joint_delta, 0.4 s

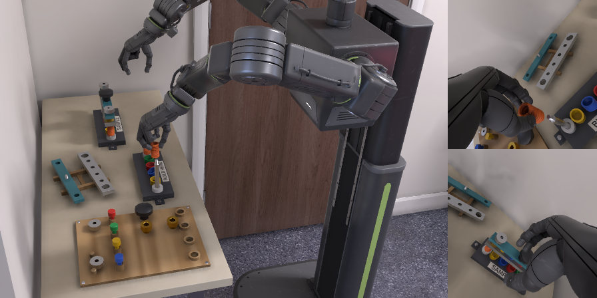R joints 127 75 -125 121 -110 60 -128, 494 -310 214, 0 0 -100, 100 0 0, 40, tips 13 13 104, 20 66 105, 5 66 105, -9 34 55, -18 32 50. L joints 117 16 -125 113 63 -56 101, 497 -1 153, 0 1 -100, -99 15 0, 13, tips 12 -25 104, 21 -51 105, 5 -52 105, -8 -35 48, -18 -34 43. Torso joints 706. Base. Camera 666 1125 856, -25 -81 -53, -96 27 4

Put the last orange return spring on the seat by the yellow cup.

R500500500501500500501501t500500500i500500500m500500500r500500500l501500500 L487493503504479503510487t502486496i498507498m500506497r500500501l500500500 B500500500
